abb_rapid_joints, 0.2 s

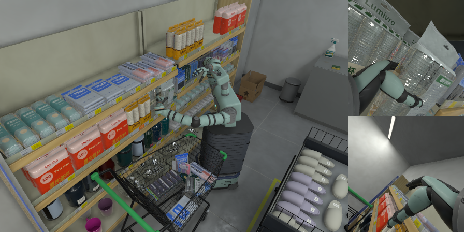R joints 165 23 -78 62 -121 67 -134, 393 242 1459, 63 44 -65, 53 37 76, 81, tips 13 -10 103, 18 89 104, 3 90 105. L joints 99 41 -65 50 -31 78 159, 599 -2 1169, -67 -73 -13, -72 68 -10, 75, tips 13 4 104, 18 -83 105, 3 -86 104. Torso joints 179. Camera 750 1643 2261, -11 -78 -62, -99 12 3
T_ROB_R: MoveAbsJ [165.3,23.0,-77.7,61.5,-120.9,66.7,-133.6], vmax, fine, tool0;
T_ROB_R: g_MoveTo 80.6;
T_ROB_R: Set_thumb [12.6,-10.4,103.3];
T_ROB_R: Set_index [17.8,89.0,104.3];
T_ROB_R: Set_middle [3.4,89.6,105.3];
T_ROB_L: MoveAbsJ [99.4,41.1,-65.0,50.4,-31.2,78.1,159.4], vmax, fine, tool0;
T_ROB_L: g_MoveTo 75.4;
T_ROB_L: Set_thumb [13.3,3.8,104.0];
T_ROB_L: Set_index [18.0,-82.7,104.7];
T_ROB_L: Set_middle [3.4,-85.6,104.2];
Set_torso [178.7];

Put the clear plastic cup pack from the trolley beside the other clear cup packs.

T_ROB_R: Set_thumb [12.6,-10.3,103.3];
T_ROB_L: MoveAbsJ [99.3,41.2,-65.0,50.5,-31.2,78.2,159.4], vmax, fine, tool0;
T_ROB_L: g_MoveTo 74.2;
T_ROB_L: Set_thumb [13.2,3.4,103.9];
T_ROB_L: Set_index [18.0,-81.8,105.0];
T_ROB_L: Set_middle [3.4,-84.6,105.2];
